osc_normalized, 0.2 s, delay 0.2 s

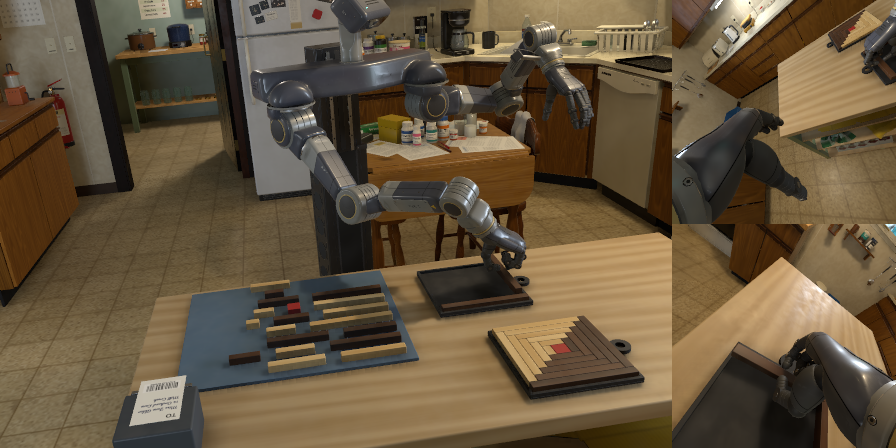R 611 73 29, -7 2 -100, 33 95 -1, 4, tips 18 33 107, 19 59 108, 6 44 66, -10 41 60, -22 40 54. L 393 433 284, 0 0 -100, -100 0 0, 96, tips 15 12 123, 21 -106 124, 4 -106 125, -13 -107 122, -28 -104 102. Base. Camera 1614 -761 696, -85 36 -38, 42 90 -8

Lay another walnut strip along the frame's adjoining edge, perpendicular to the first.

[0.015, -0.008, -0.001, 0.000, 0.000, 0.000, 1.00, 0.000, 0.000, 0.000, 0.000, 0.000, 0.000, 0.000, 0.000, 0.000, 0.000, 0.000, 0.000, 0.000, 0.000, 0.000, 0.000, 0.000, 0.000, 0.000, 0.000, 0.000, -1.00, 0.000, 0.000, 0.000, 0.000, 0.000, 0.000, 0.000, 0.000, 0.000, 0.000, 0.000, 0.000, 0.000, 0.000, 0.000, 0.000, 0.000, 0.000]
